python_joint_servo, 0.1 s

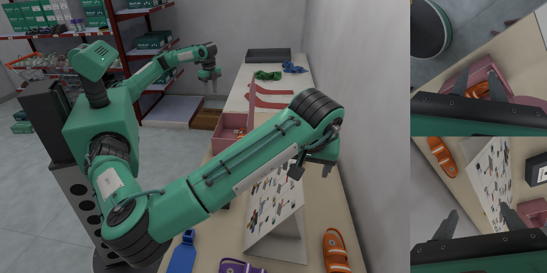R joints 135 68 -114 79 117 -95 -40, 585 -517 1110, 23 29 -93, -80 60 -1, 80. L joints 104 49 -82 106 105 -105 -13, 539 241 1018, 0 0 -100, 95 31 0, 36. Torso joints 495. Base. Camera 279 -906 1524, 15 82 -55, 97 -23 -9
right.servo_j([2.356, 1.189, -1.983, 1.377, 2.035, -1.651, -0.705])
right.gripper.move(0.080)
left.servo_j([1.821, 0.857, -1.435, 1.848, 1.824, -1.829, -0.221])
left.gripper.move(0.036)
torso.move(0.495)
base.move(0.000, 0.000, 0.000)

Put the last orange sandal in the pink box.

right.servo_j([2.249, 1.081, -1.978, 1.142, 2.036, -1.672, -0.908])
